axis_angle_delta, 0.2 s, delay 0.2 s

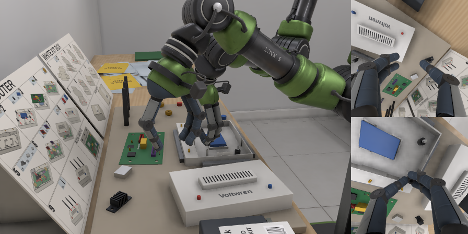R 487 74 77, -8 15 -98, -48 86 17, 1, tips 0 -11 145, 12 5 145, -12 10 146. L 590 256 168, 0 0 -100, 91 41 0, 43, tips 0 31 146, 12 -29 147, -12 -29 146. Base. Camera 643 804 435, -10 -92 -38, -99 11 -1

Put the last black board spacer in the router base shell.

right position: -0.1 -0.2 -0.5; gripper: 0.0; thumb: 0.0 0.5 -0.2; index: 0.0 -0.1 0.0; middle: 0.0 -0.6 -0.3
left position: 0.0 0.0 0.0; gripper: 4.3; thumb: 0.0 0.0 0.0; index: 0.0 0.0 0.0; middle: 0.0 0.0 0.0
base: 0.0 0.0 0.0
